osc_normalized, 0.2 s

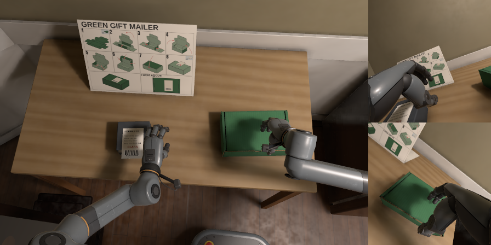R 504 -12 142, -16 7 -98, 98 14 -15, 69, tips 17 4 124, 27 90 124, 6 90 124, -16 90 121. L 473 335 132, 60 -19 -78, -80 -25 -55, 38, tips 16 -22 124, 26 -76 125, 6 -77 125, -15 -78 121. Base. Camera 145 216 1213, 34 5 -94, 12 -99 -2

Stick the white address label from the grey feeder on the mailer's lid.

[0.000, 0.000, 0.000, 0.000, 0.000, 0.000, -0.45, 0.000, 0.000, 0.000, 0.000, 0.000, 0.000, 0.000, 0.000, 0.000, 0.000, 0.000, 0.000, -0.047, 0.052, -0.002, 0.037, -0.021, 0.013, 0.31, 0.000, -0.026, 0.000, -0.004, -0.001, 0.000, 0.000, 0.003, 0.000, -0.002, 0.000, 0.000, 0.000, 0.000, 0.000]
